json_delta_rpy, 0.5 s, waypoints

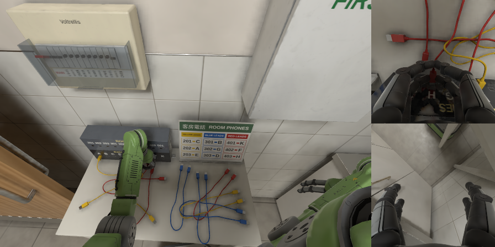R 243 -562 980, 0 0 -100, 77 64 0, 126, tips 18 -74 147, 18 74 147, -18 74 147, -18 -74 147. L 522 146 885, 9 -1 -100, 9 100 0, 0, tips 18 6 143, 18 -3 141, -18 -13 145, -18 11 145. Base. Camera 111 -10 1653, 66 -7 -75, -11 -99 0

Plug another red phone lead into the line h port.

{"right": {"position": {"x": -0.6, "y": 0.0, "z": 0.2}}, "left": {"position": {"x": 12.5, "y": -1.2, "z": 1.8}, "rotation": {"roll": 0.0, "pitch": -0.1, "yaw": 0.0}, "thumb": {"thumb_x": 0.0, "thumb_y": -21.9, "thumb_z": -13.3}, "index": {"index_x": 0.0, "index_y": 28.9, "index_z": -20.2}, "middle": {"middle_x": 0.0, "middle_y": 40.2, "middle_z": -26.6}, "ring": {"ring_x": 0.0, "ring_y": -39.9, "ring_z": -26.5}}}
